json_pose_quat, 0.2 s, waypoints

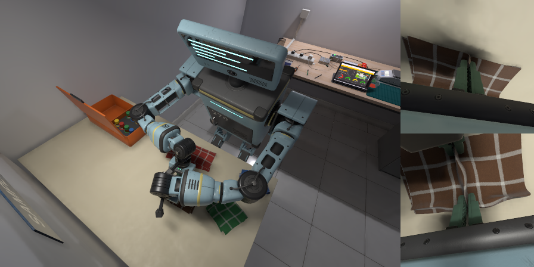R 447 -32 25, 23 5 -97, 26 -97 1, 6. L 532 -9 23, -19 -5 -98, 25 -97 0, 3. Base. Camera 744 262 831, -56 -37 -74, -61 79 6
{"right": {"position": [0.447, -0.032, 0.025], "rotation": [0.009, -0.984, -0.131, -0.119], "gripper": 0.006}, "left": {"position": [0.532, -0.009, 0.023], "rotation": [0.012, 0.987, 0.125, -0.099], "gripper": 0.003}, "base": [0.000, 0.000, 0.000]}

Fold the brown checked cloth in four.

{"right": {"position": [0.447, -0.032, 0.043]}, "left": {"position": [0.532, -0.009, 0.042], "rotation": [0.012, 0.987, 0.125, -0.100], "gripper": 0.000}}
